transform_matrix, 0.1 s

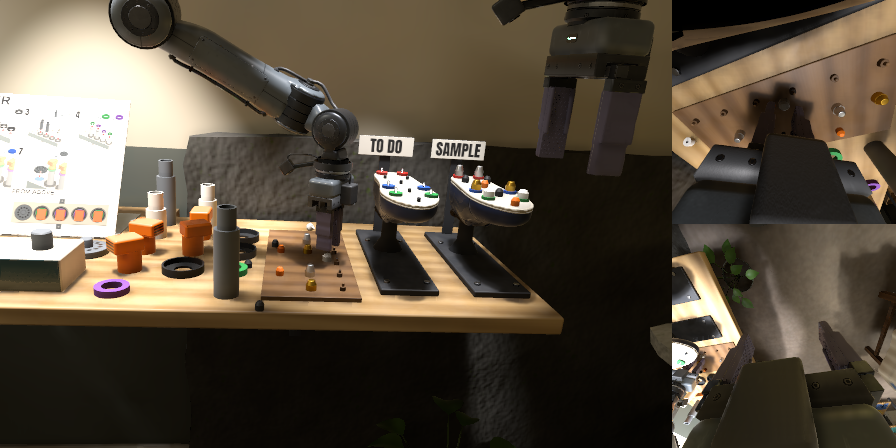R 525 -101 286, 0 0 -100, 0 -100 0, 94. L 319 325 47, 0 0 -100, -49 -87 0, 26. Base. Camera 239 -600 345, 10 96 -27, 99 -8 6
right matrix: 1.000 0.000 0.000 0.525 0.000 -1.000 0.000 -0.101 0.000 0.000 -1.000 0.286; gripper: 0.094
left matrix: 0.871 -0.491 0.000 0.319 -0.491 -0.871 0.004 0.325 -0.002 -0.003 -1.000 0.047; gripper: 0.026
base: 0.000 0.000 0.000

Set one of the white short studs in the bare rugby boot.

left matrix: 0.866 -0.499 0.000 0.320 -0.499 -0.866 0.003 0.324 -0.001 -0.003 -1.000 0.035
